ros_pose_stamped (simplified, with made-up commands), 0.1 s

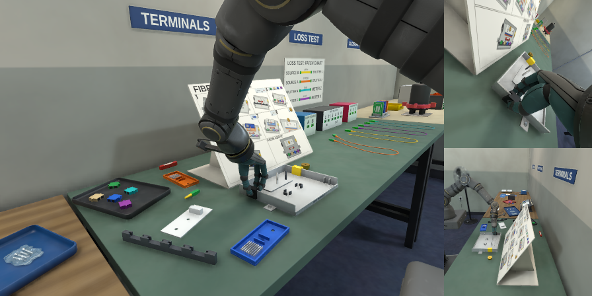R 491 -235 26, -1 -2 -100, -15 -99 2, 14, tips 12 25 104, 19 52 105, 6 52 105. Base. Camera 174 239 292, 63 -73 -27, -76 -65 -5
pose: {position: {x: 0.4906, y: -0.2354, z: 0.0257}, orientation: {x: 0.997, y: -0.073, z: -0.003, w: 0.012}}
gripper: {position: 0.0142}
thumb: {thumb_x: 0.0121, thumb_y: 0.0254, thumb_z: 0.1042}
index: {index_x: 0.0192, index_y: 0.0520, index_z: 0.1052}
middle: {middle_x: 0.0060, middle_y: 0.0524, middle_z: 0.1049}
base: {forward: 0.0000, left: 0.0000, turn_left: 0.000}

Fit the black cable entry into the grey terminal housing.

pose: {position: {x: 0.4905, y: -0.2353, z: 0.0258}, orientation: {x: 0.997, y: -0.073, z: -0.002, w: 0.012}}
gripper: {position: 0.0220}
thumb: {thumb_x: 0.0121, thumb_y: 0.0204, thumb_z: 0.1042}
index: {index_x: 0.0192, index_y: 0.0580, index_z: 0.1052}
middle: {middle_x: 0.0060, middle_y: 0.0584, middle_z: 0.1049}
